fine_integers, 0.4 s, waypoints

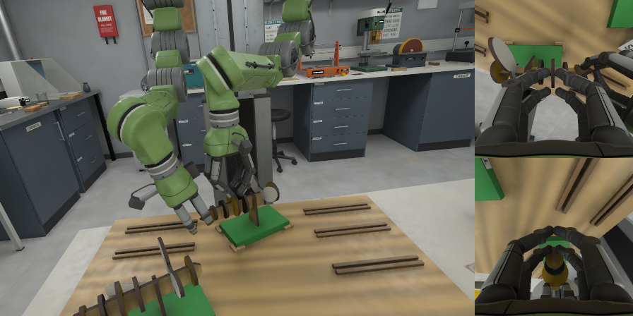R 516 -137 91, -14 28 -95, -91 -41 1, 0, tips 19 -6 146, 18 7 146, -18 9 147, -18 -9 147. L 479 -60 146, 0 0 -100, 40 -92 0, 7, tips 19 9 146, 18 -14 146, -18 -12 146, -18 10 146. Base. Camera 1011 -63 442, -92 4 -39, 7 99 -8
51572,-13735,9093,-24773,16002,4178,0,1886,-649,14609,1842,671,14572,-1842,887,14717,-1842,-921,14706,47860,-6041,14582,30721,6433,-69,723,1853,950,14608,1842,-1373,14597,-1842,-1210,14636,-1842,1035,14587,0,0,0

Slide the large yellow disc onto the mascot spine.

51573,-13662,9013,-24766,15990,4186,0,1886,-496,14475,1842,385,14462,-1842,168,14411,-1842,-281,14465,47858,-6030,14593,30739,6299,-214,408,1854,960,14642,1842,-894,14649,-1842,-939,14630,-1842,969,14630,8,-33,0
